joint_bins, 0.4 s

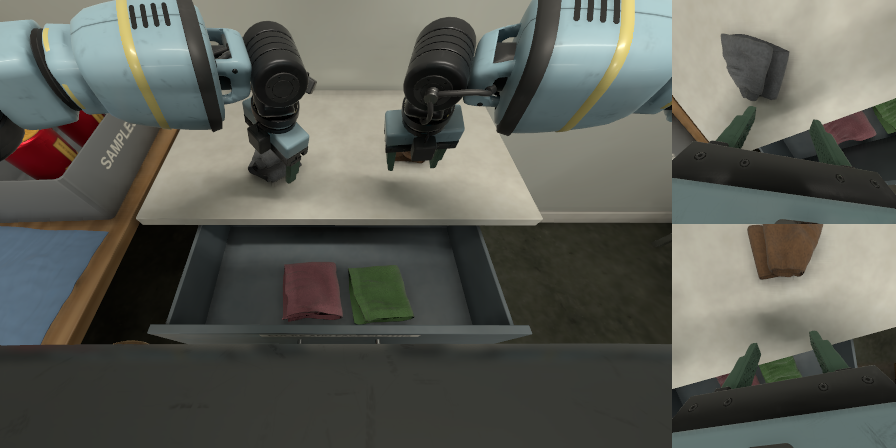R joints 132 30 -104 100 -98 82 -107, 561 -148 894, 25 -13 -96, -4 -99 13, 69. L joints 128 21 -102 90 83 -87 24, 574 118 882, 19 20 -96, -68 -68 -28, 76. Torso joints 360. Base. Head 0 58. Camera 199 0 1247, 53 0 -85, 0 -100 0

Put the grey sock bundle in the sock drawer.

128 128 128 128 128 128 128 160 117 120 129 88 124 140 86 175 128 128 128 128 128 128
